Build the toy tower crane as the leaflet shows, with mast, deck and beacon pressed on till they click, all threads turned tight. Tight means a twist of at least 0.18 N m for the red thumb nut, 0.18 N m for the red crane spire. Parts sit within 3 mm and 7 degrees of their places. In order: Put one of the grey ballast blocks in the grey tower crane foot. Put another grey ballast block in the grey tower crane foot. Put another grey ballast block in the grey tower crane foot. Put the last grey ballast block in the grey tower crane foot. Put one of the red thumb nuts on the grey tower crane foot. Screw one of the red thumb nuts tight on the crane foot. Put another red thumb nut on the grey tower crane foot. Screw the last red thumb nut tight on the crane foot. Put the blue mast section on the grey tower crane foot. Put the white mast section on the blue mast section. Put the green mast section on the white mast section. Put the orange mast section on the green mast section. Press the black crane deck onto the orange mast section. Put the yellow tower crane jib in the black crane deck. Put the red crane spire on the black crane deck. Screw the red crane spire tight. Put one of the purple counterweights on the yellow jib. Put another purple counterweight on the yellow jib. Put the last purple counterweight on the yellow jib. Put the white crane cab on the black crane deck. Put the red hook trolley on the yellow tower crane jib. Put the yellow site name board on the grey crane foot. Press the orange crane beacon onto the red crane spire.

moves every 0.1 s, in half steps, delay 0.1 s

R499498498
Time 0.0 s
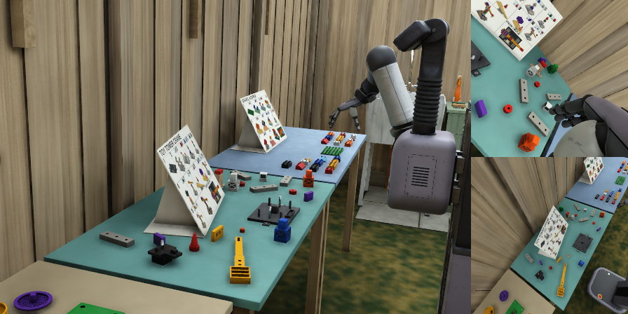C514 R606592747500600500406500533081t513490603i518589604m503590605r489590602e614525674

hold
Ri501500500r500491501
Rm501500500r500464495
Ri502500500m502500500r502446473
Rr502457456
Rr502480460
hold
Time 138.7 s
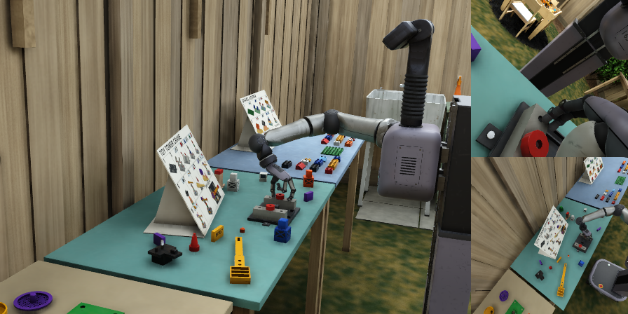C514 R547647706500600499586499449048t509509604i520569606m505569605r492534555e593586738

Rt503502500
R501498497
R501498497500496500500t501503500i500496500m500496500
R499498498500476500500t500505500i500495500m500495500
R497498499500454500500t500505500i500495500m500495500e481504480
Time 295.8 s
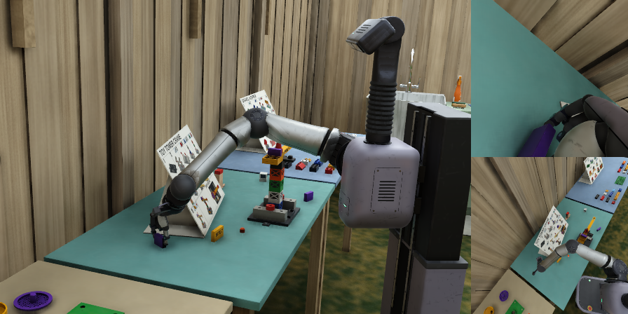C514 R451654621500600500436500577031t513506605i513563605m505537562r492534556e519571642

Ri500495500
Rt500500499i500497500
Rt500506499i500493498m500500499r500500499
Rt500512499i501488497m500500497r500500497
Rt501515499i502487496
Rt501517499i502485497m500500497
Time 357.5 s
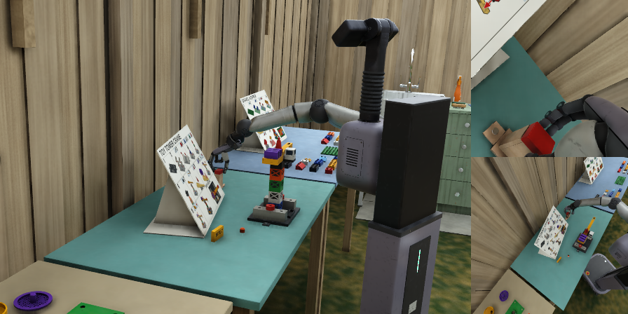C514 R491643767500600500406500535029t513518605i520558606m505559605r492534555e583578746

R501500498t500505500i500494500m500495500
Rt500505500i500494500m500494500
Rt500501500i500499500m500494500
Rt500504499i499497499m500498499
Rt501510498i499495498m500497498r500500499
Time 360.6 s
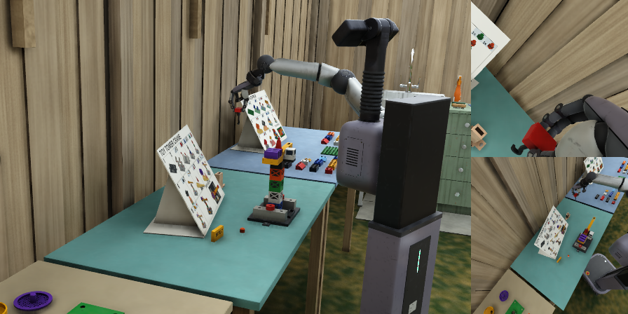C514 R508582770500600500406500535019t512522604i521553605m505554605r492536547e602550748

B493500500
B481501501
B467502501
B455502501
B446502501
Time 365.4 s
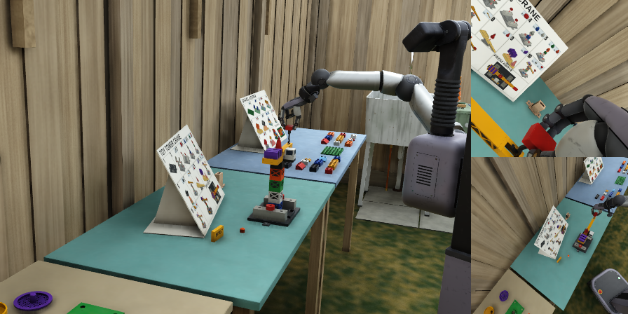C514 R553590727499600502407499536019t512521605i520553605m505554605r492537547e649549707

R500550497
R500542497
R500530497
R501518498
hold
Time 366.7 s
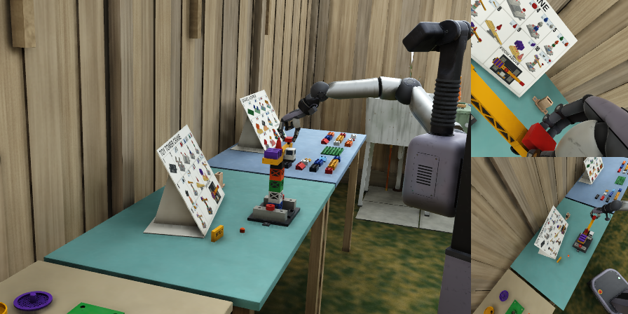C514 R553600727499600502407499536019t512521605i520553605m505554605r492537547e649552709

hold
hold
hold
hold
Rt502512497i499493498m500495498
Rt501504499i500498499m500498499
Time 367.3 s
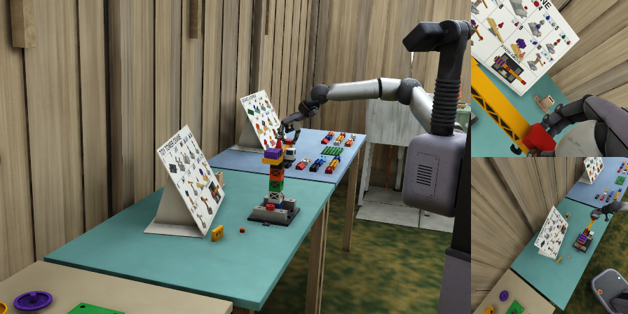C514 R553602727499600502407499536019t512521605i520553605m505554605r492537547e649552709

Rt500499500i500501500m500501500
R500490497t500498500i500502500m500502500
R500458497t500497500i500503500m500503500
R500418497t500496500i500504500m500504500
R500380497t500491500i500511500m500511500r500499504e497476480
R501366496t500494500r500497505e492474477
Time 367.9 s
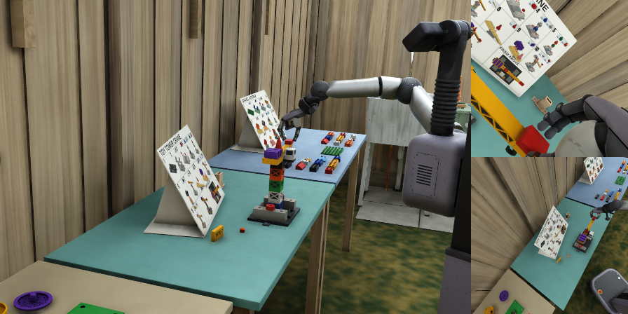C514 R553598727499600502407499536027t512518605i520556605m505557605r492537547e649551708

R501396496r500498505
R501438496r500499504
Rr500500504
hold
hold
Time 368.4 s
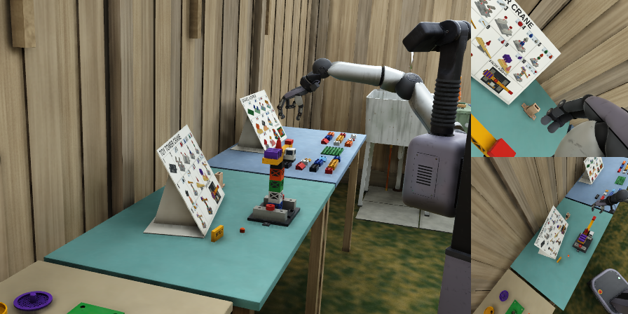C514 R553580727499600502407499536042t512512605i520566605m505567605r492534554e648547705

hold
hold
Rt501498500i499504500m500496498
Rt500491501i497511501m499482489
Rt500483500i494518500m499472473
Rt500481498i494518498m500476467
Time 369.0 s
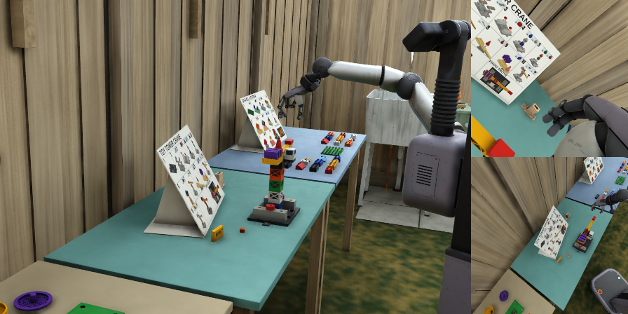C514 R553580727499600502407499536046t512506605i519574606m505555599r492534555e648547705

Rt500486498i495511497m501488472
Rm501497483
hold
Rm500500496
hold
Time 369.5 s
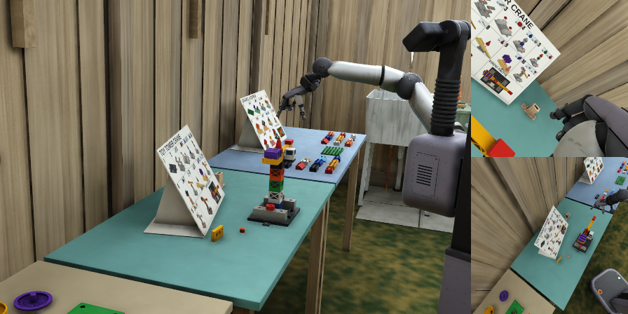C514 R553580727499600502407499536059t512489603i513585605m505537563r492534555e648547705

hold
B499506500
B497515500
B495527500
B493537500
B491547500
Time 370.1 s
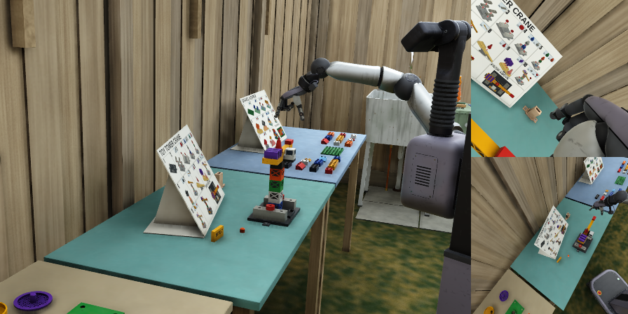C514 R549580721499600502407499536059t512489603i513585605m505537563r492534555e642547696

B489554499
B488560499
B488563500
B487566500
B487566500
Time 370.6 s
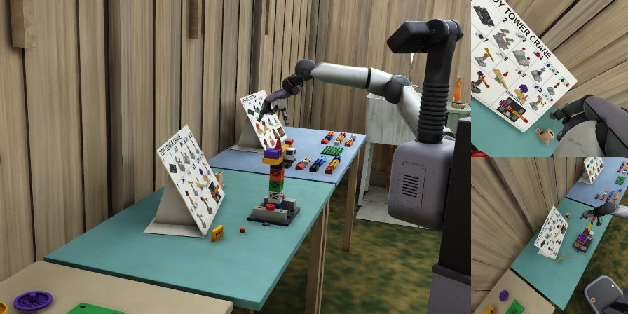C514 R533580697499600502407499536059t512489603i513585605m505537563r492534555e628547675

B488564500
B489560500
B489555499
B490547499
B492539500
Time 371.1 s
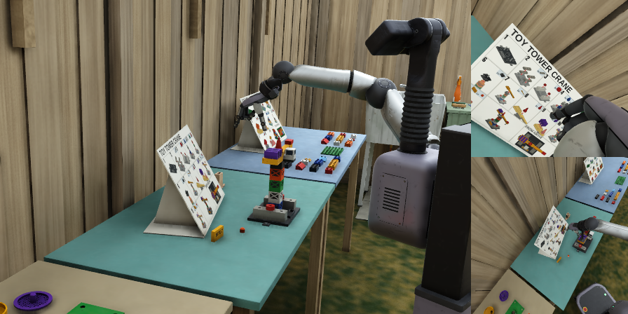C514 R513580669499600502407499536059t512489603i513585605m505537563r492534555e609547647

B495529500
B497518500
B499507500
hold
hold
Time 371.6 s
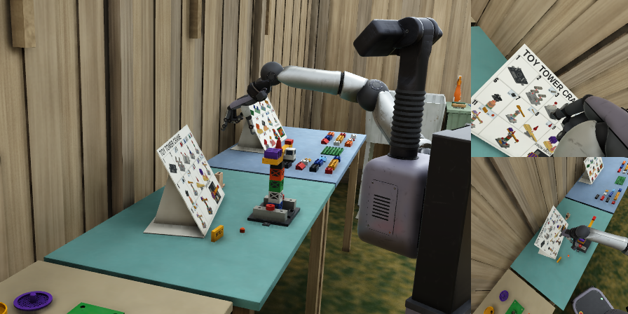C514 R505580658500600502407499536059t512489603i513585605m505537563r492534555e601547636

hold
hold
hold
hold
hold
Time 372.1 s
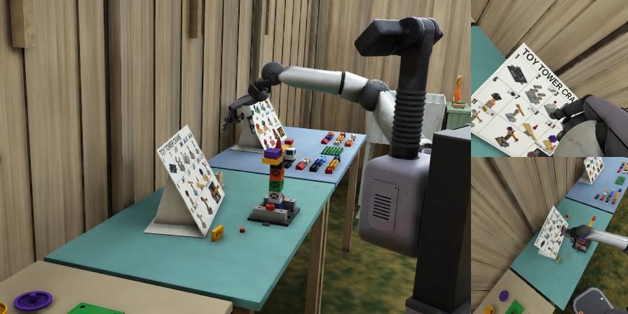C514 R506580658499600502407499536059t512489603i513585605m505537563r492534555e601547636

hold
R490534480506474499500t500505501i500499500
R481572461510448497500
R475604452515426496500
R475616452517418497500
R477620454517414500500
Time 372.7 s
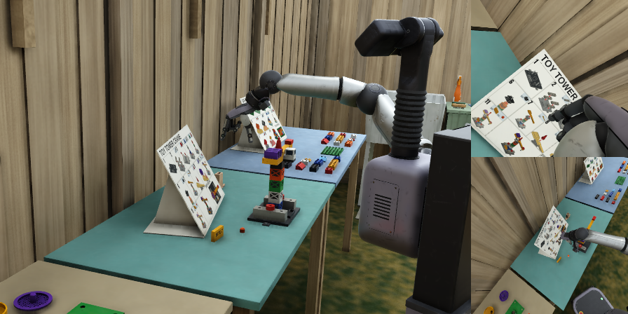C514 R504588654500600506401499516053t513494604i513581606m505537563r492534555e600551638

R477620454518414503500e480586535
R477620454516412505500
R478622455517412507500
R480622456516412509500
R480622456515412511500
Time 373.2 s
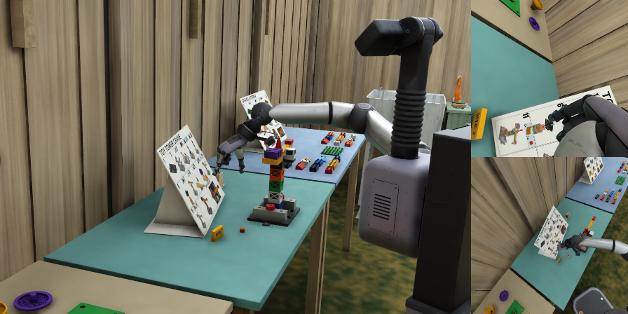C514 R499612646492598516409500458052t512494604i513581606m505537563r492534555e596567645

R481622459513414512500
R482622460513418512500
R486618468509434511500
R490604476506454509500e466576483
R493572485504474505500e478556486
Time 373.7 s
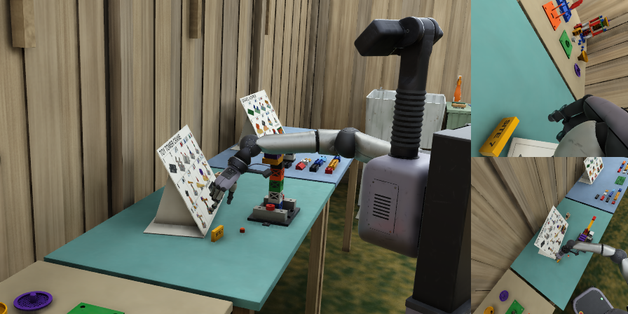C514 R494637639476596515446500416052t512494604i513581606m505537563r492534555e588586644

R497540493
R501516496502494501500
hold
hold
R500498497
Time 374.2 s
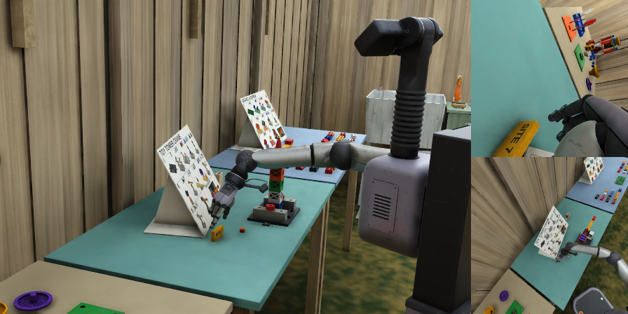C514 R494646637472595513457500410052t512494604i513581606m505537563r492534555e585593642

R498500499t500506500i500501499
R500518497t500507500i500500499
R500536497t500506500i500500499
R500542497t500506500i500502498
R500538497t500506500i500503498
Rt500506500
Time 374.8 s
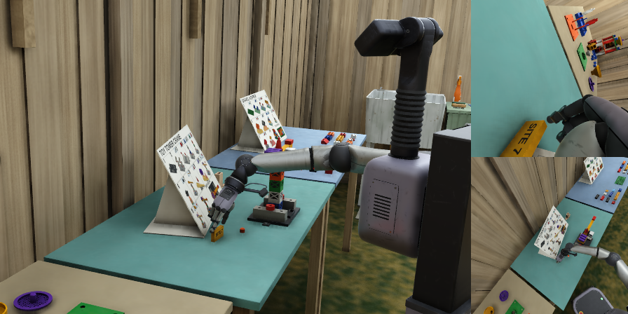C514 R493650637472595513457500410044t512502604i513578607m505537562r492534555e585595642

Rt500505500i500497499
Rt500504500i500495500
R500500497t500504500i500494500
Rt501503501i500496501
Rt501509500i500490501m500500498r500500499
Rt501515499i501484500m500500497r500500497
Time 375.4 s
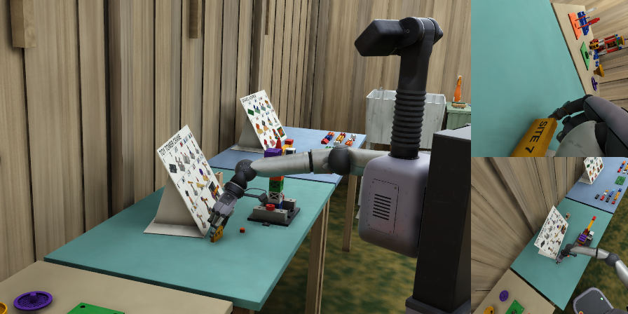C514 R493653637472595513457500410037t513507605i513576605m505537562r492534555e584596641

Rt501517498i501483500
Rm500500497
Rr500500498
Rm500500497r500500498
Rr500500498
hold
Rm500500498r500500498
R501500498
hold
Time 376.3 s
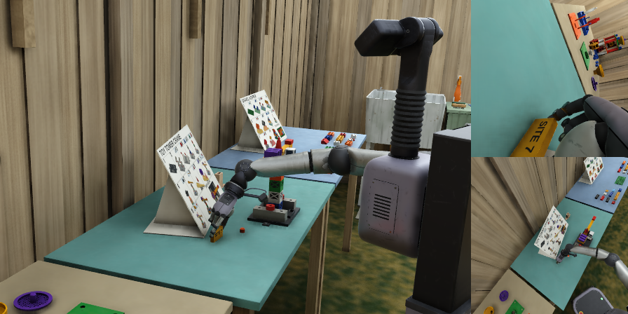C514 R493653637472595513457500410035t512509604i513576605m505537555r492534549e584596641

Rm500500498r500501498
hold
R501500498
Rm500501499r500501499
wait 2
R504456495
R508412489
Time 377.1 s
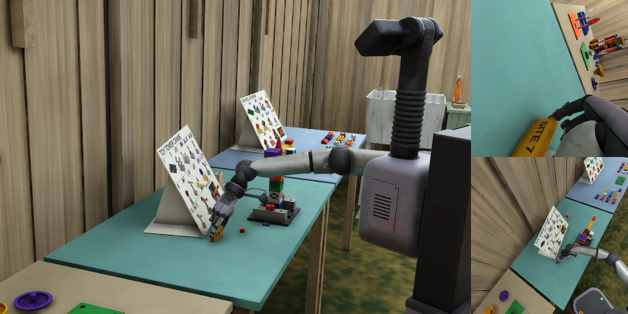C514 R493653637472595513457500410036t512509604i513576605m505538553r492536547e584596641

R515370476
R523352462e536420521
R530344455e539416518
R537344455e541420515
R555350468e554426517
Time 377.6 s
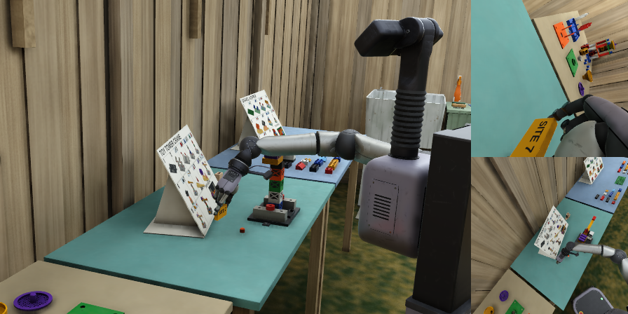C514 R496631632472595514457500410036t512509604i513576606m505538553r492536547e590584645

R578366488500498500500
R604398521500498503500
R625434549501498506500
R636464571501496506500
R641484582501496506500
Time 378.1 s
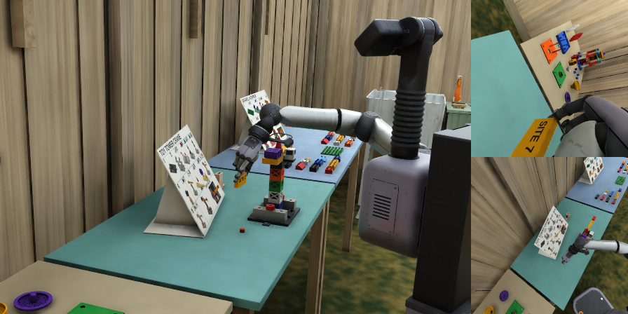C514 R515606633470594514457500410036t512509604i513576606m505538553r492536547e611572651

R641494588501496506500e637528515
R640500589501496506500e634536506
R640500589501496506500
R640500589501496506500
R640502589501496506500
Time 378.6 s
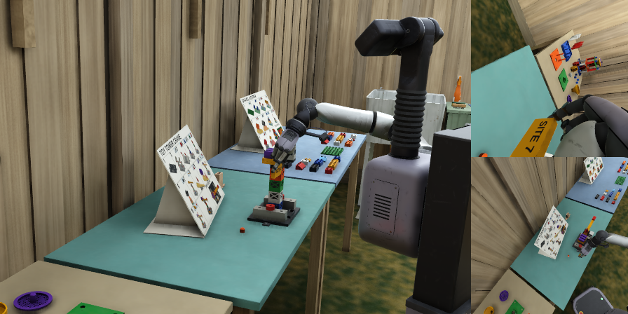C514 R542605651465593514460498409036t512509604i513576606m505538553r492536547e637578652

R639506591503496507500
R627526594501496508500
R608552596502496511500
R570588590502496511500
R532616582502496511500
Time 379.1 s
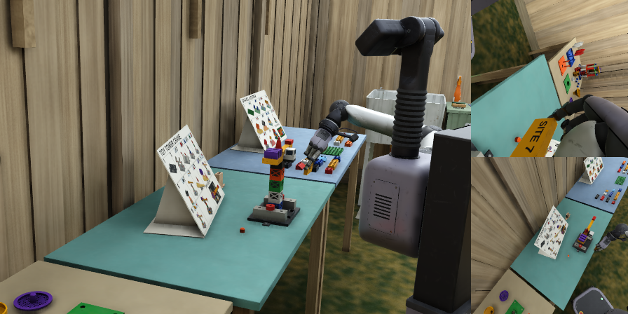C514 R566608667460591513462497408036t512509604i513576606m505538553r492536547e652582648

R498636570502494511500
R475640561502496511500
R458630551503496510500e435540522
R445610544503498507500e422542522
R435586535
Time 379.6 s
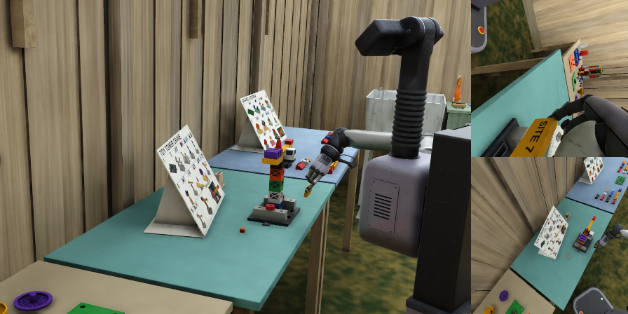C514 R566635683452587512466494406036t512509604i513576606m505538553r492536547e644589651

R434566526
R451542516502500501500
R471522509
hold
hold
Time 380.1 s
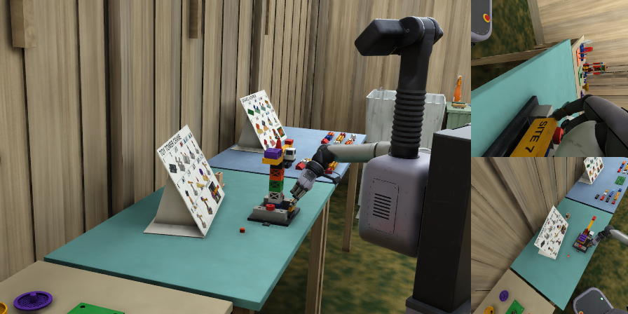C514 R556646688451586512466494406036t512509604i513576606m505538553r492536547e633593653

hold
R500498497
hold
R500502497502502501500
R497508498
R497510498500502503500
R498510499
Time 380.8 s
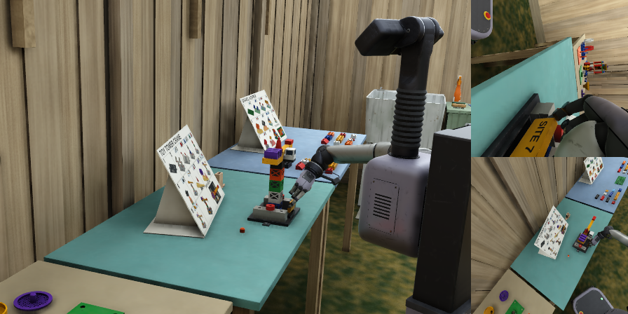C514 R556647688450586513466494406036t512509604i513576606m505538553r492536547e633594653

R500506497
hold
R501500498
R503500500
hold
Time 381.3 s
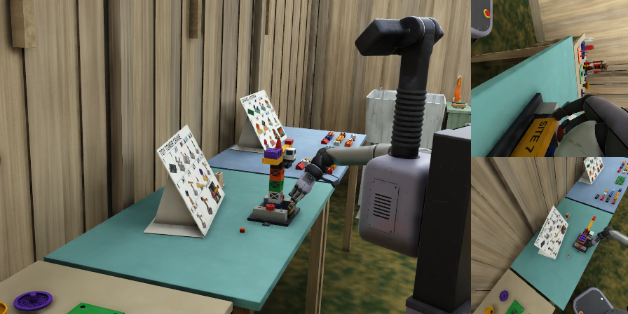C514 R555649688449585513465494406036t512509604i513576606m505538553r492536547e633595653

R503498500
R503498500501500498500
R501498498501500496500
R498500499499498492500
R494502498499498484500
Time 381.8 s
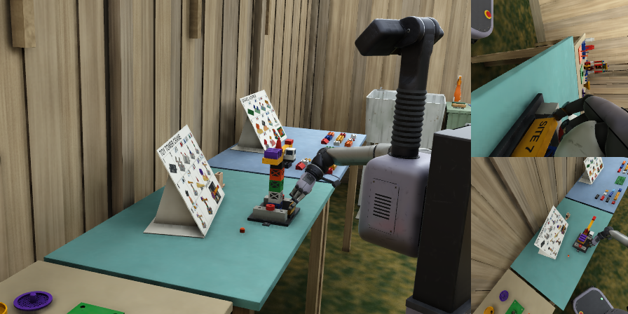C514 R556649688450586513465494406036t512509604i513576606m505538553r492536547e633594653

R490504500498500479500
R488506499498500472500
R488506499497500470500
R488506499497500473500
R491504499499500482500
